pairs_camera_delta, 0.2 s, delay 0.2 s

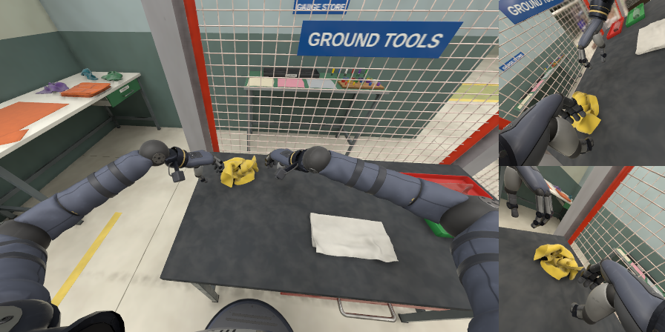R 93 20 647, -11 56 82, -50 -75 44, 40, tips 15 20 125, 21 74 126, 4 74 125, -12 75 121, -28 77 109. L -141 37 630, 14 62 77, -79 54 -29, 40, tips 15 -19 125, 21 -74 126, 4 -74 125, -13 -75 121, -27 -77 109. Base. Head 5 45. Camera 1449, 0 -71 -71

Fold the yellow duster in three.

R: position x=-12 y=-18 z=+21 rotation rx=+4.2 ry=-1.0 rz=-11.7 grip=-13 thumb thumb_x=+2 thumb_y=+13 thumb_z=-2 index index_x=+0 index_y=-8 index_z=-1 middle middle_x=+0 middle_y=-4 middle_z=-1 ring ring_x=+0 ring_y=-3 ring_z=+0 little little_x=+0 little_y=-3 little_z=+0 | L: grip=-1 thumb thumb_x=+0 thumb_y=+0 thumb_z=+0 index index_x=+0 index_y=+0 index_z=+0 middle middle_x=+0 middle_y=+0 middle_z=+0 ring ring_x=+0 ring_y=+0 ring_z=+0 little little_x=-1 little_y=+0 little_z=+0 | base forward=+0 left=+0 turn_left=+0.0
